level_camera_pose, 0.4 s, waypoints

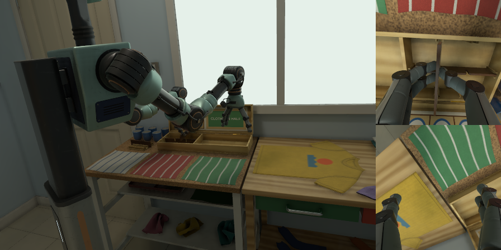R 180 394 1152, 0 100 0, -63 0 78, 126, tips 0 -75 146, 12 74 147, -12 74 147. L -77 506 1447, 0 100 0, -93 0 36, 0, tips 0 7 144, 12 -9 146, -12 -9 146. Base. Camera 599, -3 30 95, 99 10 0
R545598538500600500437500578126t500500500i500500500m500500500 L481626612500600500407500536000t500500500i500500500m500500500 B500500500

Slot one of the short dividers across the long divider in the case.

R545599538 L480627612504600499407504536000t500479488i500518490m500518492
